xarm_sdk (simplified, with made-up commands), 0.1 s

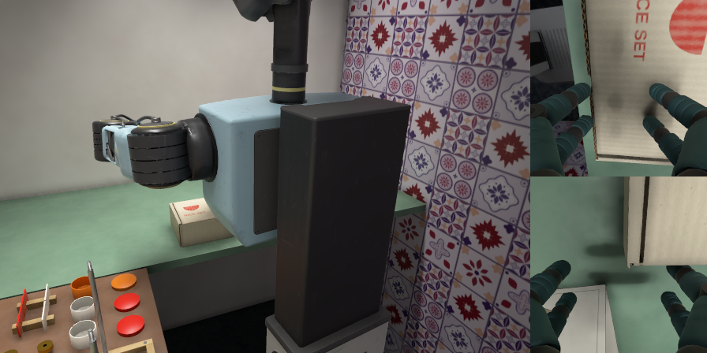R 558 -144 62, 0 0 -100, 12 99 0, 90, tips 18 -53 131, 19 53 131, -19 53 131, -19 -53 131. L 426 -22 96, -6 1 -100, 99 -11 -6, 54, tips 19 36 131, 19 -34 131, -19 -34 131, -19 34 131. Base. Camera -526 389 607, 80 -47 -37, -50 -86 1
right.set_servo_cartesian([558.4, -144.1, 62.0, 179.9, -0.1, 173.3])
right.set_gripper_position(683)
right.move_thumb(18.4, -52.9, 131.1)
right.move_index(18.6, 53.1, 131.0)
right.move_middle(-18.6, 52.7, 131.3)
right.move_ring(-18.6, -52.6, 130.9)
left.set_servo_cartesian([425.6, -21.7, 96.4, -176.4, -0.2, 83.4])
left.set_gripper_position(412)
left.move_thumb(18.7, 36.4, 130.8)
left.move_index(18.6, -34.0, 130.8)
left.move_middle(-18.6, -34.1, 130.8)
left.move_ring(-18.6, 33.6, 130.7)
base.move(0.0, 0.0, 0.0)

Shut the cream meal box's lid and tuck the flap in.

right.set_servo_cartesian([558.4, -143.9, 62.2, 179.9, -0.1, 173.3])
right.set_gripper_position(685)
right.move_thumb(18.4, -53.0, 131.0)
right.move_index(18.6, 52.7, 130.9)
right.move_middle(-18.6, 53.0, 131.2)
right.move_ring(-18.6, -52.9, 130.9)
left.set_servo_cartesian([425.4, -22.2, 103.7, -176.2, -0.1, 83.4])
left.set_gripper_position(480)
left.move_thumb(18.8, 40.4, 130.8)
left.move_index(18.6, -41.0, 130.8)
left.move_middle(-18.6, -40.1, 130.8)
left.move_ring(-18.6, 40.6, 130.7)
base.move(0.1, -0.2, 0.0)
